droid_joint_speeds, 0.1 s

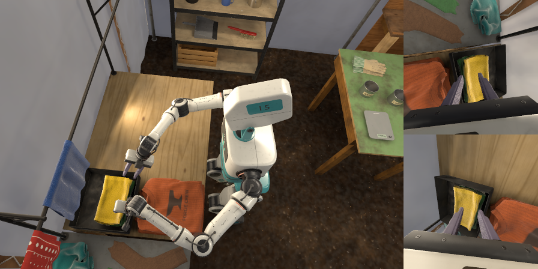R joints 79 -1 -65 68 -128 83 156, 613 98 976, 45 25 -86, -89 12 -43, 44. L joints 82 47 -69 83 73 -80 -64, 636 282 976, 42 -9 -90, 90 -12 43, 45. Torso joints 336. Base. Camera 341 550 2304, -7 -45 -89, -100 4 6

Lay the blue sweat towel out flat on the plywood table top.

[0.07, 0.10, -0.02, 0.34, -0.07, 0.17, 0.16, 0.62, -0.03, 0.23, 0.13, 0.34, 0.08, 0.07, 0.09, 0.62, 0.000, 0.000, 0.000, 0.00]
